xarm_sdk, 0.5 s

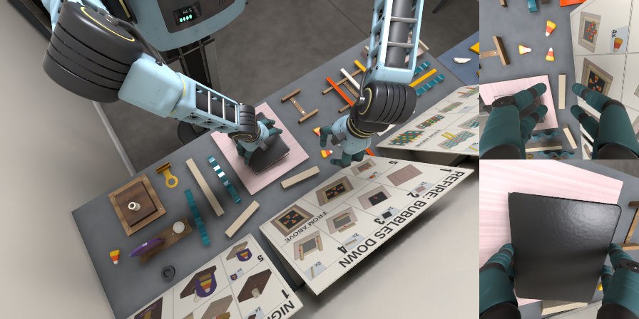R 409 -5 48, 0 31 -95, -11 94 31, 112, tips 19 -69 129, 19 73 127, -19 70 129, -19 -73 127. L 570 110 170, 0 0 -100, 99 -16 0, 35, tips 19 26 131, 19 -26 131, -19 -25 131, -19 26 131. Base. Camera 616 -210 739, -27 16 -95, 55 84 -1
right.set_servo_cartesian([408.9, -5.4, 47.8, 161.9, 1.8, -174.0])
right.set_gripper_position(850)
right.move_thumb(18.7, -69.2, 129.0)
right.move_index(18.6, 73.3, 126.9)
right.move_middle(-18.6, 69.7, 129.0)
right.move_ring(-18.6, -73.4, 126.5)
left.set_servo_cartesian([569.5, 110.4, 170.0, -179.8, -0.1, 80.9])
left.set_gripper_position(267)
left.move_thumb(18.6, 25.8, 131.0)
left.move_index(18.6, -25.5, 131.2)
left.move_middle(-18.6, -25.4, 131.2)
left.move_ring(-18.6, 25.7, 131.3)
base.move(0.0, 0.0, 0.0)

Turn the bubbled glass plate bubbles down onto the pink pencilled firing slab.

right.set_servo_cartesian([408.1, -1.5, 26.5, 178.4, 0.1, -173.7])
right.move_thumb(18.7, -51.7, 134.5)
right.move_index(18.6, 49.9, 134.1)
right.move_middle(-18.6, 48.3, 135.2)
right.move_ring(-18.6, -50.9, 133.6)
left.set_servo_cartesian([569.3, 110.6, 170.1, -179.8, -0.1, 80.9])
left.set_gripper_position(265)
left.move_thumb(18.6, 25.4, 131.1)
left.move_index(18.6, -25.3, 131.3)
left.move_middle(-18.6, -25.8, 131.2)
left.move_ring(-18.6, 25.6, 131.3)
base.move(0.0, 0.1, 0.0)
